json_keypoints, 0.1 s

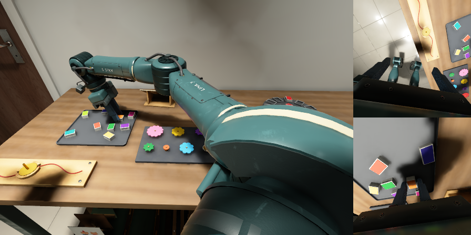R 564 -341 27, -25 -17 -95, 59 -81 -2, 27. L 462 4 225, 0 0 -100, 0 -100 0, 110. Base. Head -54 37. Camera 81 -70 393, 47 -65 -60, -81 -59 0
{"right": {"points": [594.4, -321.0, 141.1, 550.0, -321.9, 27.1, 577.8, -360.1, 26.4]}, "left": {"points": [462.0, 4.3, 344.9, 462.0, -60.8, 224.9, 462.0, 69.2, 224.8]}, "base": [0.0, 0.0, 0.000], "head": [-0.941, 0.644]}

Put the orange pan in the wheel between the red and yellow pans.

{"right": {"points": [594.4, -321.0, 141.1, 551.0, -323.2, 27.2, 576.9, -358.7, 26.5]}, "base": [0.1, 0.2, 0.000]}
